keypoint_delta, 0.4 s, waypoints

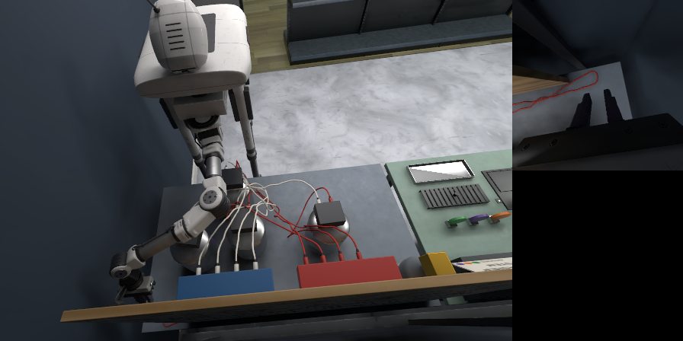R -508 997 70, 3 91 -41, -100 0 -9, 24. Base. Camera 1910, -8 84 54, 100 9 0

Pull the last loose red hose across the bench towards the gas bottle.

R505647451505499497505499494 B500500500
